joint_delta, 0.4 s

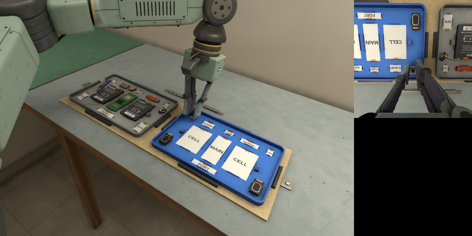R joints -31 102 86 95 72 99 134, 699 -145 37, -13 5 -99, 32 95 0, 14. Torso joints 587. Camera 219 -205 381, 77 16 -62, 26 -96 7

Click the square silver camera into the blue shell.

R499489511505512489499486
